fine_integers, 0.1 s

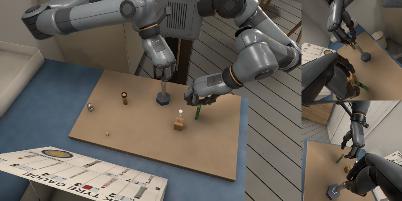R 358 61 171, 1 1 -100, 71 71 2, 3, tips 17 35 123, 24 54 124, 6 55 124, -13 41 58. L 407 195 135, 0 -2 -100, -18 98 -2, 36, tips 17 -21 124, 26 -73 125, 6 -73 125, -13 -40 67. Camera 851 171 726, -55 -18 -81, -28 96 -3
35771,6071,17091,12013,29000,252,315,1712,3454,12337,2409,5373,12436,560,5464,12406,-1340,4148,5825,40724,19518,13497,-2840,31276,-244,3586,1716,-2071,12351,2589,-7292,12489,560,-7323,12463,-1311,-4030,6678

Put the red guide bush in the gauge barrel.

35825,6057,16987,12028,29002,233,0,1758,4053,12166,2412,5144,12351,560,5286,12311,-1324,4101,5886,40691,19532,13515,-2865,31271,-241,3592,1729,-2073,12348,2582,-7314,12487,560,-7330,12459,-1301,-4029,6608
